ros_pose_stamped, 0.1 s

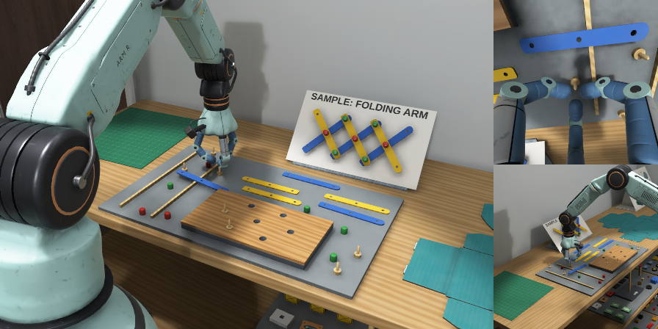R 566 124 43, -1 0 -100, 65 76 0, 13, tips 0 -15 133, 13 7 133, -13 7 132. Base. Camera -335 -472 618, 76 44 -47, 49 -87 -1
pose: {position: {x: 0.5658, y: 0.1236, z: 0.0434}, orientation: {x: -0.344, y: -0.939, z: 0.000, w: 0.003}}
gripper: {position: 0.0134}
thumb: {thumb_x: 0.0000, thumb_y: -0.0148, thumb_z: 0.1328}
index: {index_x: 0.0128, index_y: 0.0072, index_z: 0.1326}
middle: {middle_x: -0.0126, middle_y: 0.0074, middle_z: 0.1321}
base: {forward: 0.0000, left: 0.0000, turn_left: 0.000}

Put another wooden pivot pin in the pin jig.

pose: {position: {x: 0.5667, y: 0.1225, z: 0.0274}, orientation: {x: -0.344, y: -0.939, z: 0.000, w: 0.004}}
gripper: {position: 0.0132}
thumb: {thumb_x: 0.0000, thumb_y: -0.0148, thumb_z: 0.1329}
index: {index_x: 0.0128, index_y: 0.0073, index_z: 0.1327}
middle: {middle_x: -0.0121, middle_y: 0.0071, middle_z: 0.1317}
base: {forward: -0.0001, left: -0.0002, turn_left: 0.000}
